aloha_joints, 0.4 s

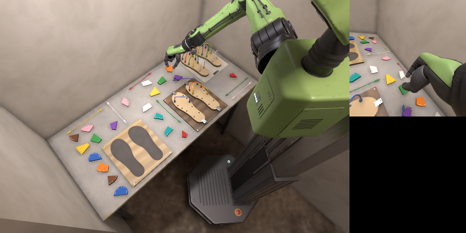R joints -44 75 89 0 94, 360 -512 196, 17 18 -97, 95 -28 12, 9, tips 15 30 124, 16 63 125, 6 44 75, -10 40 66. Torso joints 917. Base. Camera 392 323 1105, -3 -49 -87, -100 5 1
[-0.774, 1.301, 1.547, -0.005, 1.640, 0.09, 0.015, 0.030, 0.124, 0.016, 0.063, 0.125, 0.006, 0.044, 0.075, -0.010, 0.040, 0.066, 0.917, 0.000, 0.000, 0.000]

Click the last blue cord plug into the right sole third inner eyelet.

[-0.709, 1.150, 1.559, -0.196, 1.639, 0.09, 0.015, 0.030, 0.124, 0.015, 0.064, 0.125, 0.006, 0.044, 0.075, -0.010, 0.040, 0.065, 0.917, 0.000, 0.000, 0.000]
